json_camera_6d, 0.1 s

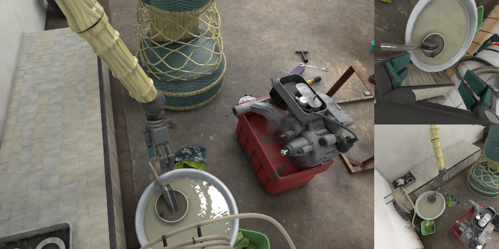R -95 140 946, 9 94 34, 45 26 -85, 112. Camera 1193, 0 -59 -81
{"arm": {"position": [-0.095, 0.140, 0.946], "rotation": [0.887, -0.233, 0.399, 0.452, 0.264, -0.852], "gripper": 0.112}}

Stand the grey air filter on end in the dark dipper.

{"arm": {"position": [-0.098, 0.122, 0.929], "rotation": [0.888, -0.221, 0.403, 0.450, 0.232, -0.862], "gripper": 0.112}}
